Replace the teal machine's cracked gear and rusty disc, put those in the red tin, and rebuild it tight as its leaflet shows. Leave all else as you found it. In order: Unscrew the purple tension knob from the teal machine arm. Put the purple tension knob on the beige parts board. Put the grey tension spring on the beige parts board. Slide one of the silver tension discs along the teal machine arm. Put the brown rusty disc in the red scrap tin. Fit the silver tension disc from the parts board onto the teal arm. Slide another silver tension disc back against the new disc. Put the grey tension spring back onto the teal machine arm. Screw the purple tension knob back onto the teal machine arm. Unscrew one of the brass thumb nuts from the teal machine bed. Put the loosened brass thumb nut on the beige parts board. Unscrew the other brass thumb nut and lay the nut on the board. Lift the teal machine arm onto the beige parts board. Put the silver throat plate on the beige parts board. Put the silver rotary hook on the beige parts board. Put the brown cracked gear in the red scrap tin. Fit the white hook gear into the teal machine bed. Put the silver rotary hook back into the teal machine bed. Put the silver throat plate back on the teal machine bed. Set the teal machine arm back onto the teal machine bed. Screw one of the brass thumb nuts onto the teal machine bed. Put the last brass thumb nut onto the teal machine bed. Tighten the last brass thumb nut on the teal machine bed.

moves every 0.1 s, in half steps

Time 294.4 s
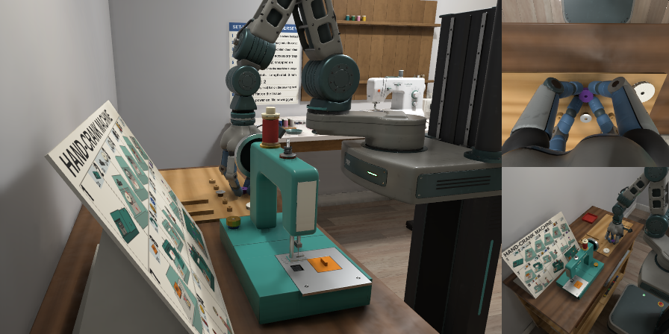C515 R495574481500600500451500413023t500481658i521500658m500522659r480500658e528446492

Rt500496500i504500500m500504500r496500500
Rt500489499i509500499m500509499r490500499
Rt500490499i509500499m500509499r490500499
Rt500493500i506500500r494500500
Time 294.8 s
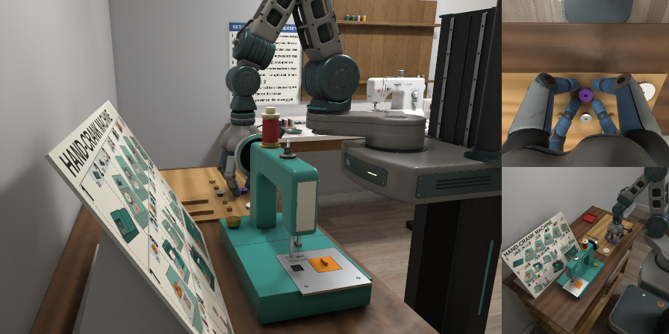C515 R495574481500600500451500413041t500471657i529500658m500530658r471500657e528446492

Rt500498500i502500500m500501500
Rr501500500
Rm500498500r501500500
R500488500
R500468500e534492518
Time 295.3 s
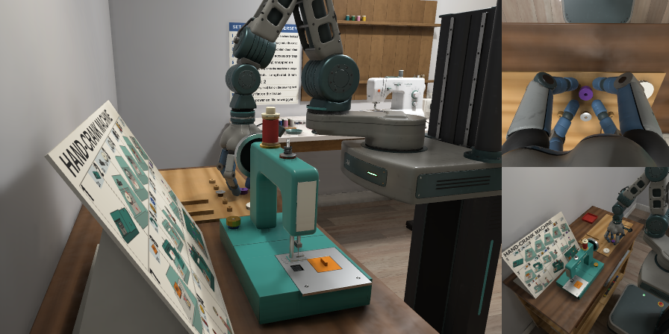C515 R495572481500600500451500413041t500470657i530500658m500530658r470500657e529445492

R502440499e558486535
R502412499e577484550
R510404484t500492500i508500500m500508500r492500500e578488552
R524412464e567494543
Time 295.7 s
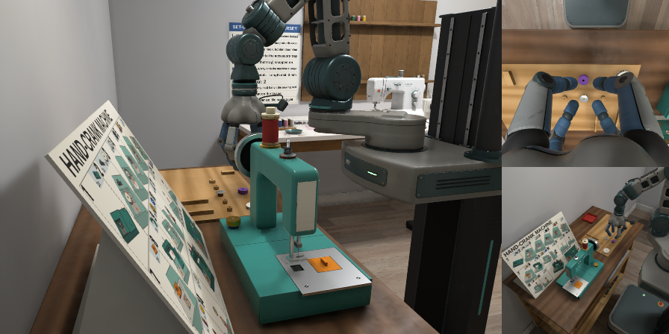C515 R497555479499600500451500413048t500466657i533500658m500533658r467500657e544442501

R537422442t500494500e554498530
R547428429e544500521
R550432423m500501500
R552432422
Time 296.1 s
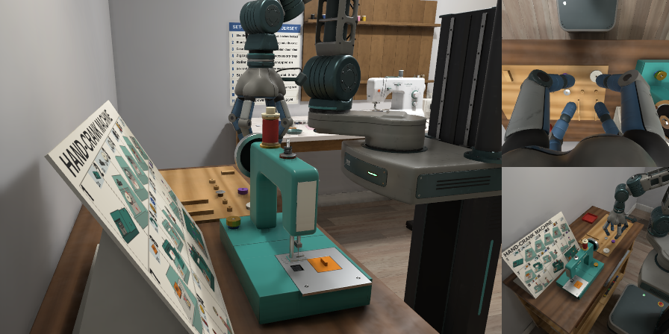C515 R506539464499600500451500413056t500463657i538500658m500538658r463500657e555442506

R552432422
R552432422
R551434421
R552434419
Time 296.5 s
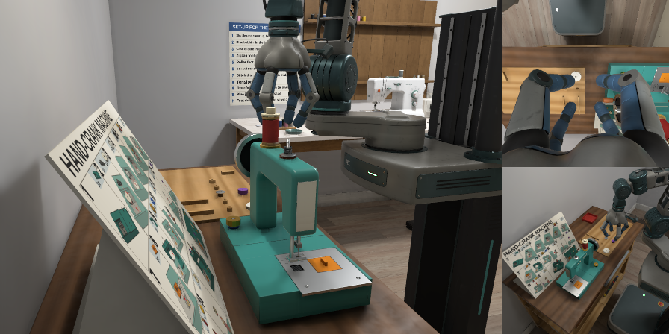C515 R517525448499600500451500413056t500463657i538500658m500538658r463500657e556443507

R549436419
R544442416
R535454408
R523466397
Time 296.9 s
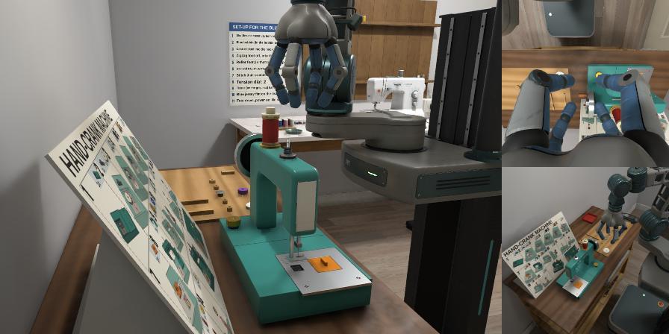C515 R525513430500600500451500413056t500463657i538500658m500538658r463500657e552443499

R514476389
R508484386
R505488385
R502488388
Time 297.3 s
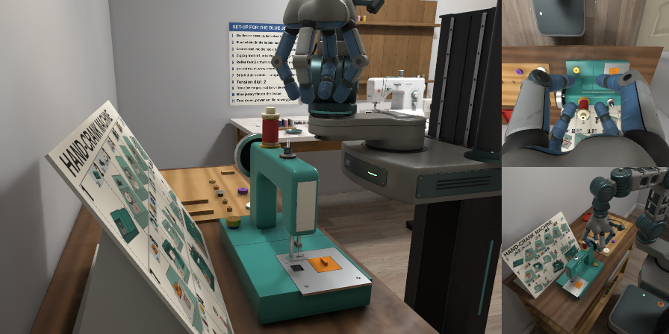C515 R526510406500600501451501413056t500463657i538500658m500538658r463500657e547442477

R487494395
R464504410
R445516432
R437528451
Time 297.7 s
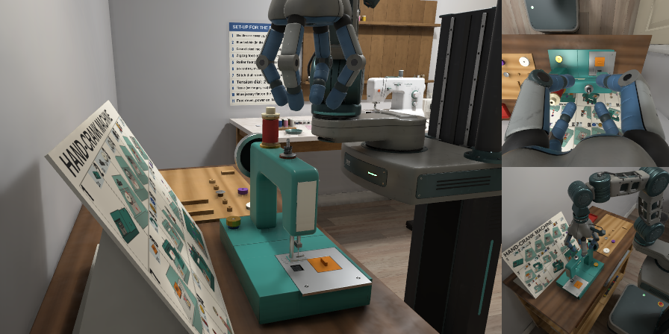C515 R518511388501600501451501413056t500463657i538500658m500538658r463500657e543445457

R451538470
R476546487
R493538498
R498518501
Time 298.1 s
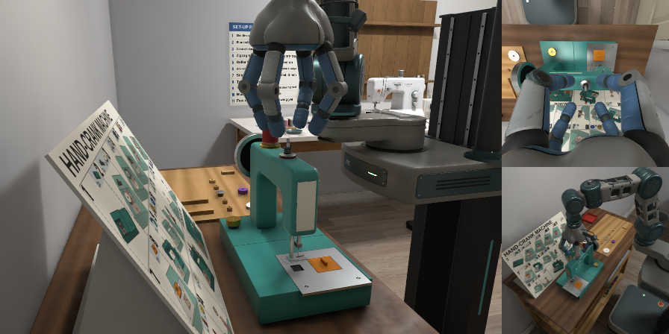C515 R513519386500600500451500413056t500463657i538500658m500538658r463500657e540447452

hold
hold
hold
R500512500t500512500i487500500m500487500r512500500
R500524500
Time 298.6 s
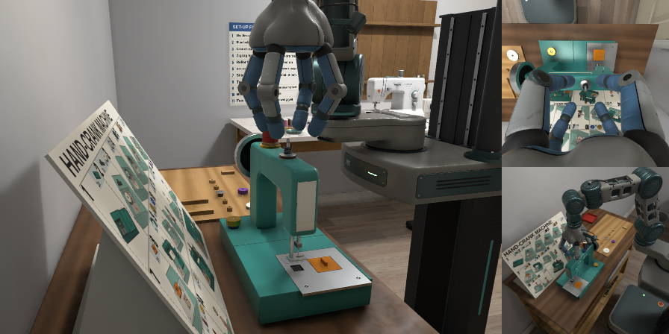C515 R513520386500600500451500413052t500465658i536500658m500536658r464500657e540447452

R500528500t500508500i491500500m500491500r508500500
R500528500t500504498i493500497m500493497r506500498
R500524500t500502500i498500500m500498500r503500500
R500520500t500503499i495500498m500495498r504500498
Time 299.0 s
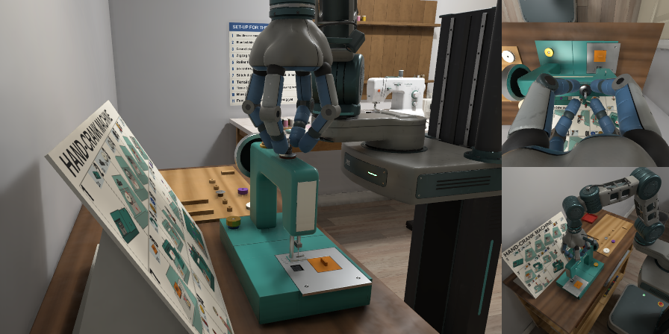C515 R513525386500600500451500413032t500474657i525500657m500525657r474500657e539447451

Rt500505498i492500497m500492497r507500497
Rt500499500i501500500m500501500r499500500
Rt500501500i498500500m500498500r502500500
R500500500t500501502i500500502m500500502r499500502
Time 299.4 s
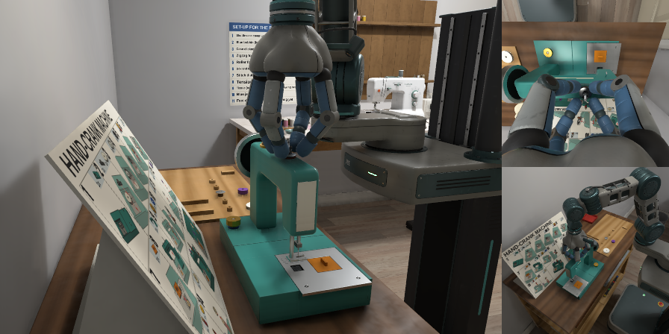C515 R513527386500600500451500413026t500477656i522500656m500522656r477500656e539447451

Rr501500502
Rt500503501i498500501m500498501r502500501
Rt500505500i496500501m500497501r503500501
Rt500505500m500496500r504500500
Rt500505500i495500500m500495500r505500500
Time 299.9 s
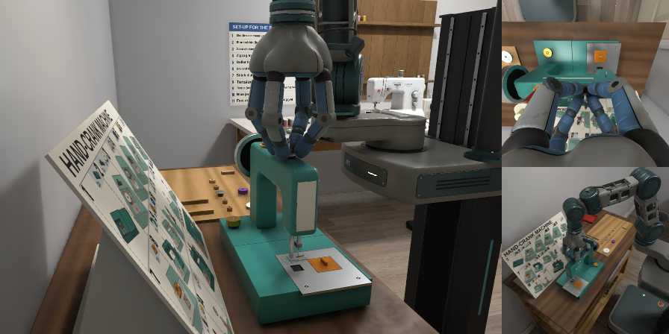C515 R513527385500600500451500413017t500482657i518500658m500518658r480500657e539448451

Rt500505500i494500500m500495500r505500500
Rt500505500i494500500m500495500r505500500
Rt500505500i495500500m500495500r505500500
Rt500500499i499500500m500499500r505500500
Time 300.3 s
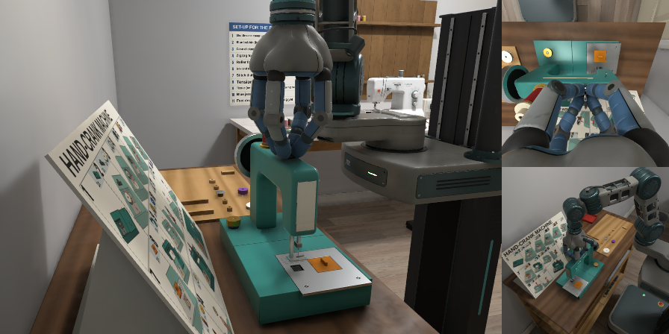C515 R513527385500600500451500413010t500486658i514500658m500515658r484500658e539447451

Rt500504498i494500497m500495497r504500498
Rt500507496i489500494m500490494r508500495
Rm500489494r509500494
hold
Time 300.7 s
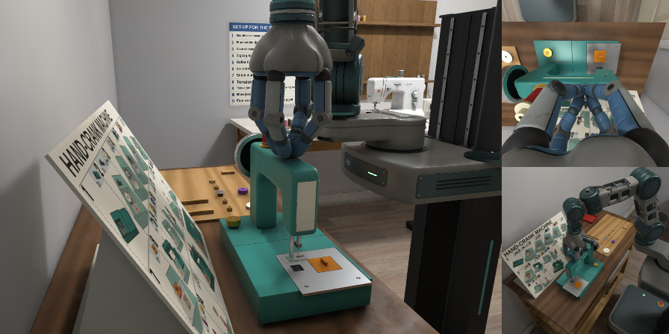C515 R513527385500600500451500413008t500487657i513500658m500514657r486500657e539447451

hold
hold
R498482501
R497458500
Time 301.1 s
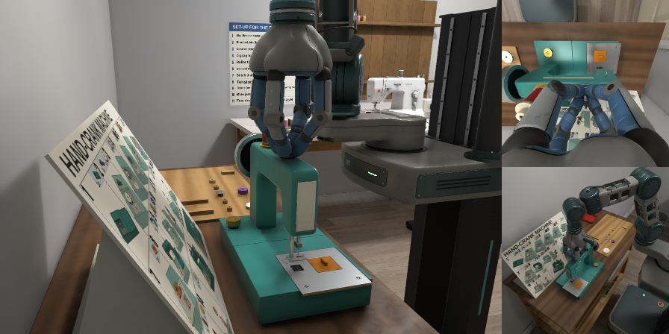C515 R513527386500600500451500413008t500487657i513500658m500514657r486500657e539447451

R492436499
R482426500
R450438500
R423458505
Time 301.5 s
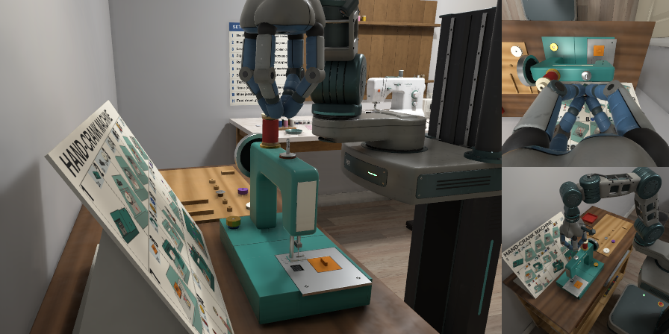C515 R508512386500600500451499413008t500487657i513500658m500514657r486500657e538447451

R414482525
R419496547
R429506571
R435514584
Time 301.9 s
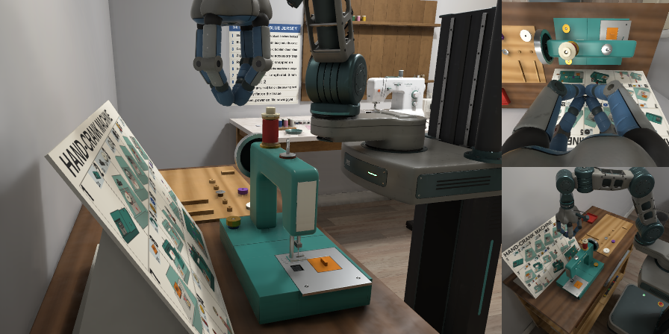C515 R491510395500600500451500413008t500487657i513500658m500514657r486500657e532448454

R443520590
R453524593
R464532593
R477538593e500494565
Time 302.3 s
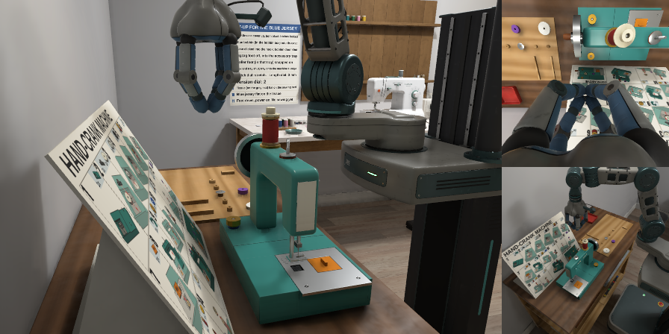C515 R481516414500600500451500413008t500487657i513500658m500514657r486500657e531446466

R486544595
R495548599
R496550598
R496550598
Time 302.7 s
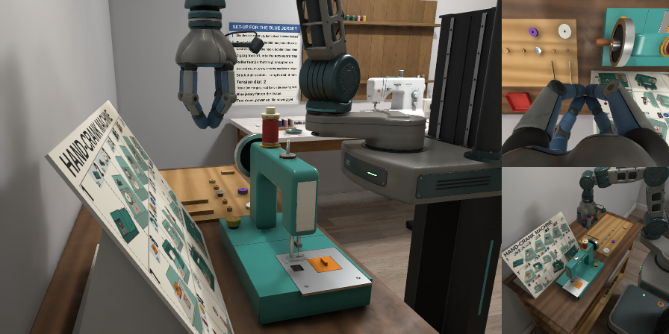C515 R479526435500600500451500413008t500487657i513500658m500514657r486500657e533445480

R496548598
R496548598
R496550598
R495550596
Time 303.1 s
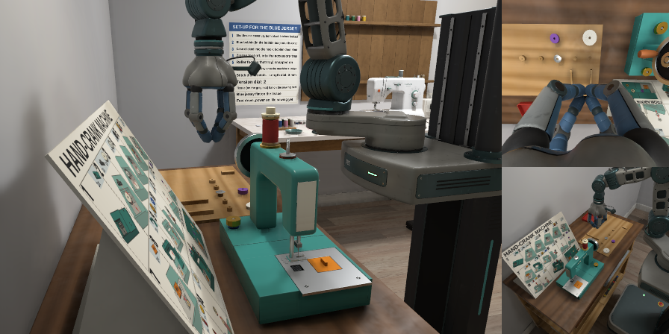C515 R479537456500600500451500413008t500487657i512500658m500514657r486500657e535444491

R496548598
R496548598
R496550598
R495552593
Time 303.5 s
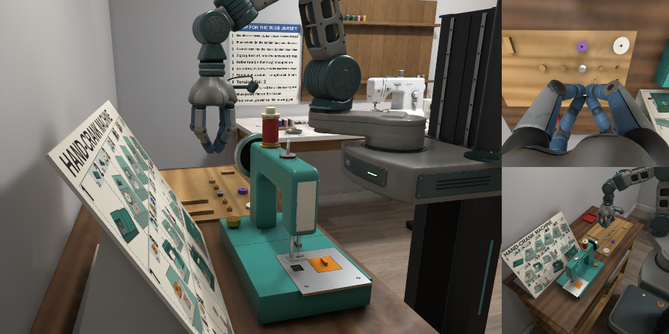C515 R478547476500600500451500413008t500487657i512500658m500514657r486500657e535444499

R496554579
R499556561
R500562537
R499566517
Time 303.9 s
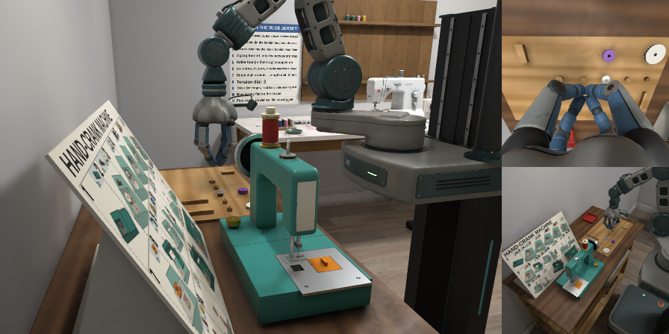C515 R478560490500600500451500413008t500487657i512500658m500514657r486500657e530447503

R500562506
R501548502
R500526500
hold
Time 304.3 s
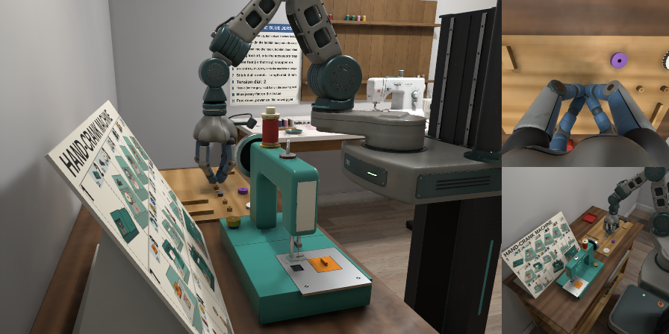C515 R477570491500600500451500413008t500487657i512500658m500514657r486500657e523450501

Rt500504498i493500496m500493496r505500497
R502500499
hold
R500504497i494500497m500493497
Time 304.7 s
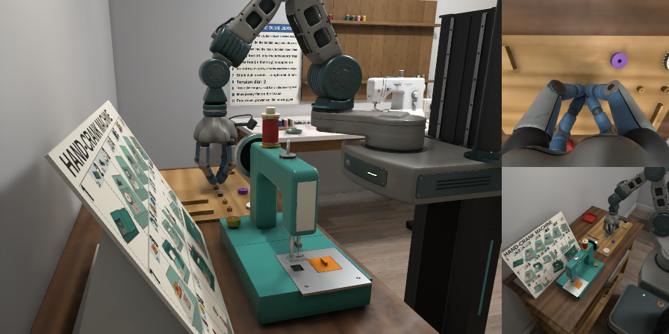C515 R478570490500600500451500413008t500487657i512500657m500514657r485500657e523450501

R500508497
R499512498
R499512498
R500510500
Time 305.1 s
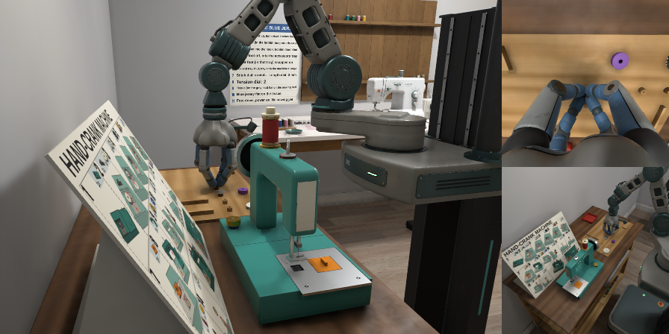C515 R477573490500600500451500413008t500487657i512500657m500514657r485500657e521451501

R500508500
hold
R500500500
Rt500505498i492500496m499491496r507500497
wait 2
Rm499491496
hold
Rm499492496
Rt500502499i497500498m500496498r503500499
Rt500499500i501500500m500501500r499500500
Rt500497500i503500500m500502500r498500500
Rt500496500i504500500m500504500r496500500
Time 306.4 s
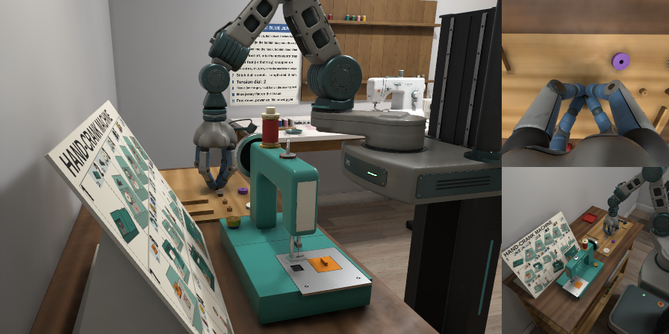C515 R477573490500600500451500413011t500486658i514500657m500515658r484500657e521451500

Rt500490500i511500500m500509500r490500500
Ri509500500r492500500
Rt500494500m500505500r496500500
hold
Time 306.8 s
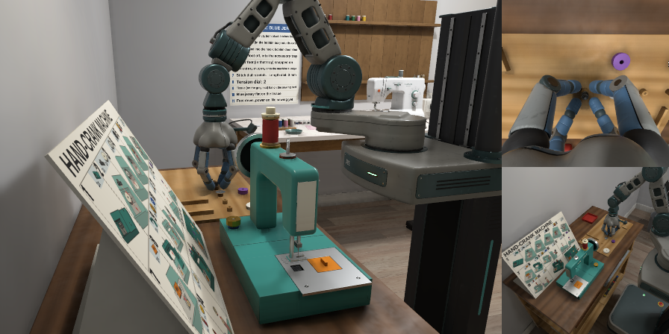C515 R477573490500600500451500413028t500476658i523500657m500523658r476500657e521451500

hold
hold
R500486500
R500466500
R500440497
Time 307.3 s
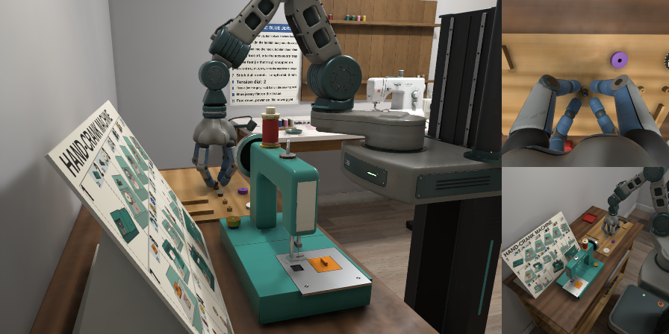C515 R477570490500600500451500413028t500476658i524500657m500523658r477500657e523450501

R500414494t500499500i501500500m500502500r499500500
R501410476t500487500i513500500m500513500r487500500
R501422449t500487500i514500500m500514500r486500500
R502438422
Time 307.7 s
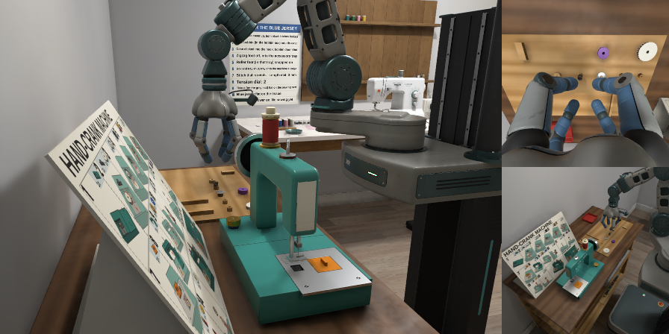C515 R478554487499600500451499413041t500469658i529500658m500529658r471500657e534445501

R504446405
R504448400
R504448400
R504448400
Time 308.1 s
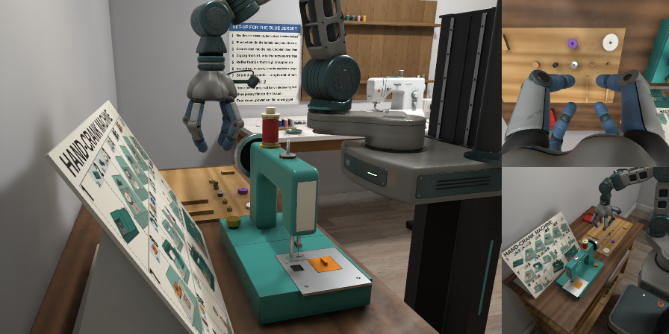C515 R478541464500600500451500413056t500463658i538500657m500537658r463500657e536444493

R504450400
R504450400
R505450401
R505448401
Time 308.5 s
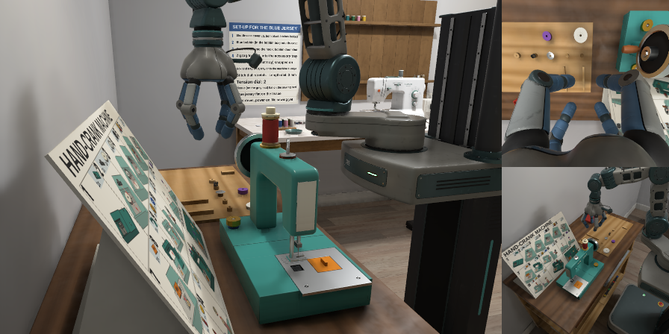C515 R479530443500600500451500413056t500463658i538500657m500537658r463500657e535444484

R503448401
R504450400
R505450401
R512454403
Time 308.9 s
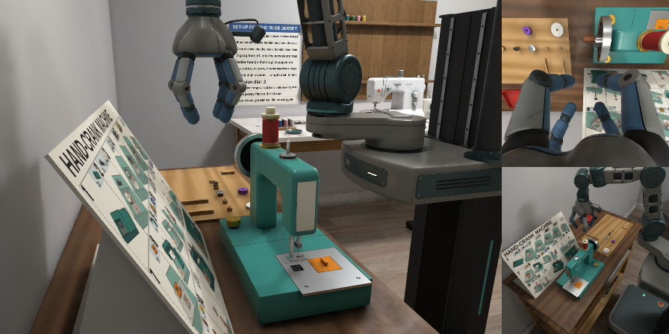C515 R480519422500600500451500413056t500463658i538500657m500537658r463500657e532445471

R521460404
R535468405
R549476406
R557480410
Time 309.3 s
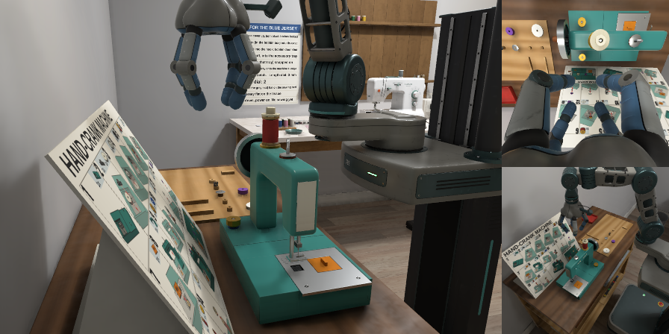C515 R485512404500600500451500413056t500463658i538500657m500537658r463500657e532447458

R561484411
R573492428
R585502452
R584514479e525492508
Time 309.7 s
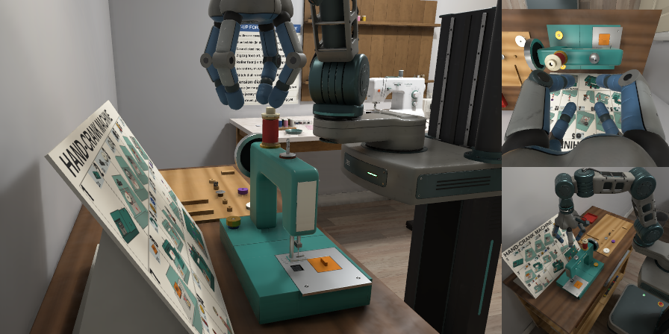C515 R502510386500600500451500413056t500463658i538500657m500537658r463500657e537448449

R574526495
R549538503
R523544502
R506534500
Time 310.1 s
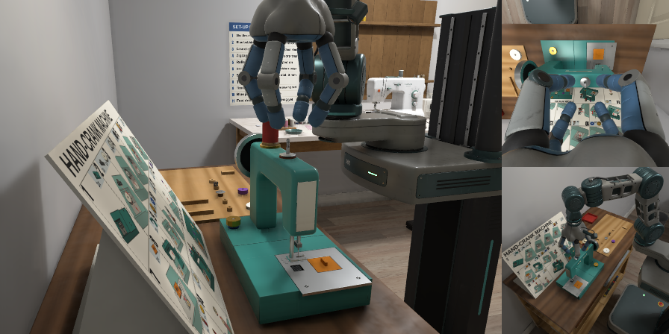C515 R513517385499600500451500413056t500463658i538500657m500537658r463500657e540446452

R498516501
hold
hold
hold
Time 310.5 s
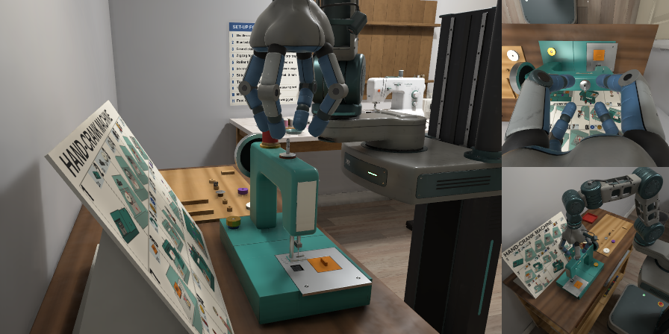C515 R513519386500600500451500413056t500463658i538500657m500537658r463500657e540446452

hold
R498510501t500508500i493500500m500492500r506500500
R498522501t500512500i488500500m500487500r511500500
R499526498t500511500i488500500r511500500
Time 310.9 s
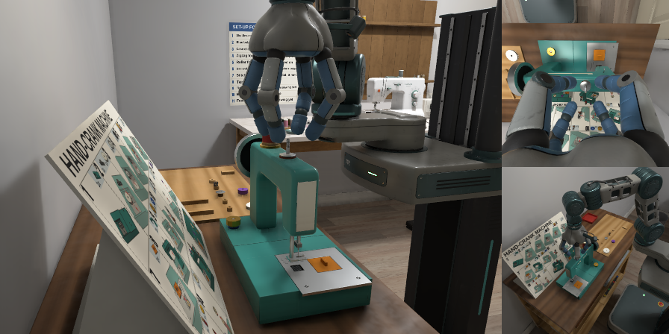C515 R513521386500600500451500413049t500467658i535500658m500534658r465500657e540447452

R500526500i495500500m500494500r504500501
R500522500i496500500m500497500r504500500
R498518501t500504499i496500499m500495498r504500499
R500510500t500501500i498500500m500499500r503500500
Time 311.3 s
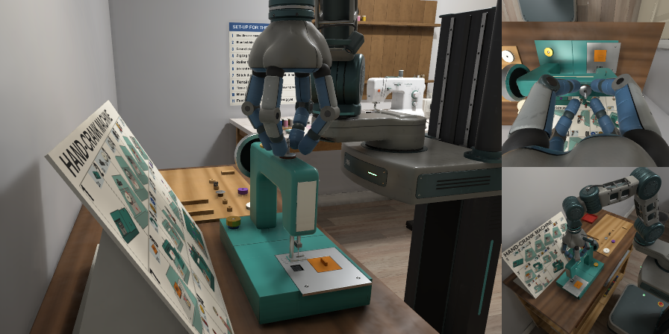C515 R513526386500600500451500413030t500476658i525500657m500524658r474500657e539447451

hold
Rt500498500
Rt500505500i495500500m500495500r505500500
Rt500505500
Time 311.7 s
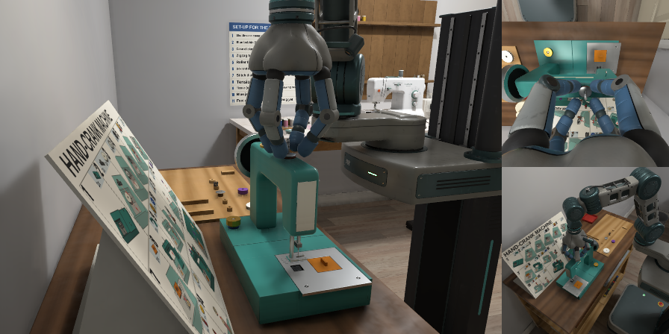C515 R513527385500600500451500413028t500477657i524500657m500523658r476500658e539447451

Rt500505500i495500500m500494500r505500500
Rt500505500i495500500m500495500r505500500
Rt500505500i495500500m500495500r505500500
Rt500505500i495500500m500494500r505500500
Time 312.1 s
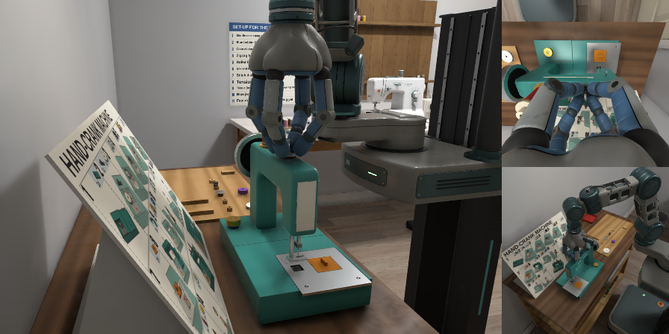C515 R513527385500600500451500413014t500484658i517500658m500517658r482500658e539447451

Rt500505500i495500500m500494500r505500500
Rt500505500i495500500m500494500r505500500
Rt500505500i495500500m500494500r505500500
Rt500506500i495500500m500494500r506500500
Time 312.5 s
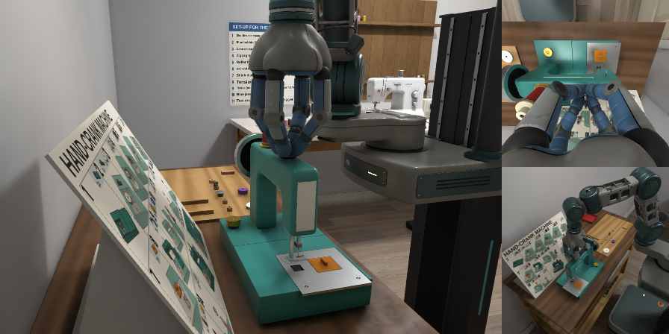C515 R513527385500600500451500413004t500489658i513500658m500512659r487500658e539447451

Rt500501499i494500499m500499499r506500499
Rt500503498i496500498m500495497r504500498
Rt500506496i492500495m500491495r508500495
Rt500510495i489500493m500486493r512500493
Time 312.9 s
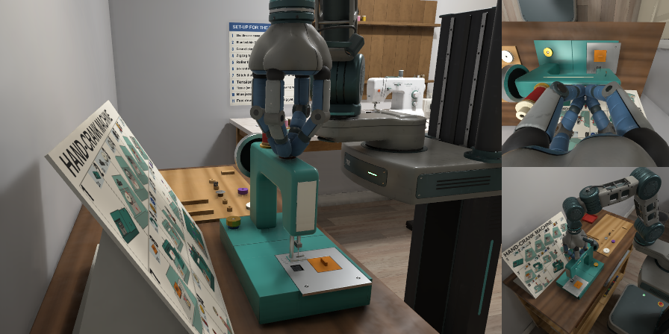C515 R513527385500600500451500413003t500489658i511500658m500511659r488500658e539447451

Rt500509496i490500495m500487494r510500494
Ri490500495
Rr510500494
Rm500487493r511500494
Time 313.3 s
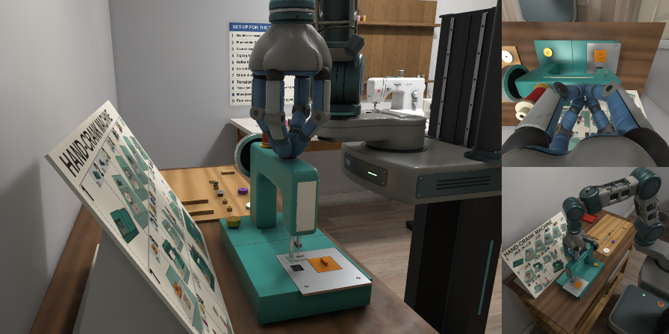C515 R513527385500600500451500413002t500490658i511500658m500511659r489500658e539447451

Ri490500494
Ri489500494
Rm500487493r511500494
R500498500t500509496m500486493r512500494
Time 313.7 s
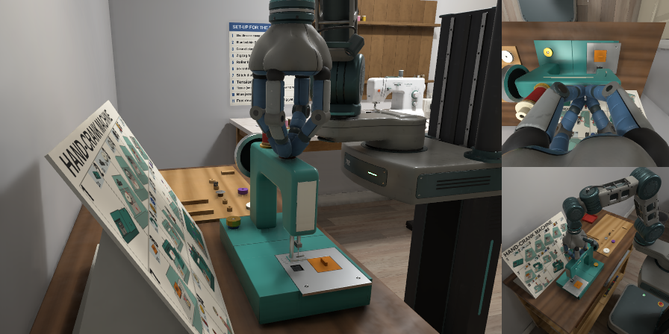C515 R513527385500600500451500413002t500490658i511500658m500510659r489500658e539447451

R500480500
R500462500t500509495m500486492
R498454501i488500493r512500493
R498456501t500510495i487500493m500485492r513500493
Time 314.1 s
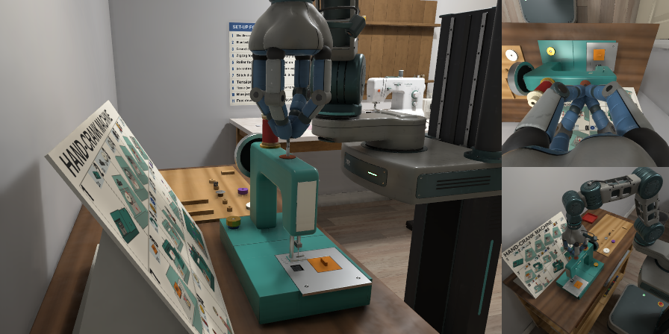C515 R513520386500600500451500413002t500490658i511500658m500510659r489500658e540447452

R500472500m500484491
hold
hold
hold
